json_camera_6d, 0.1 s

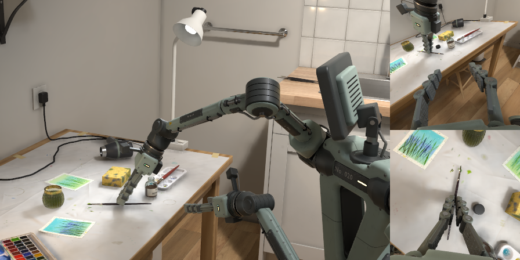R -213 201 1743, -53 83 19, -12 -30 95, 4. L 17 207 1643, -57 11 82, 80 -15 58, 70. Camera 752, 3 -95 -30
{"right": {"position": [-0.213, 0.201, 1.743], "rotation": [-0.842, -0.474, -0.258, -0.122, -0.299, 0.946], "gripper": 0.004}, "left": {"position": [0.017, 0.207, 1.643], "rotation": [-0.190, -0.982, 0.002, 0.802, -0.154, 0.578], "gripper": 0.070}}

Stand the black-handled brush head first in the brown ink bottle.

{"right": {"position": [-0.210, 0.168, 1.734], "rotation": [-0.848, -0.497, -0.184, -0.063, -0.250, 0.966], "gripper": 0.000}, "left": {"position": [0.017, 0.206, 1.643], "rotation": [-0.189, -0.982, 0.002, 0.802, -0.153, 0.578], "gripper": 0.070}}
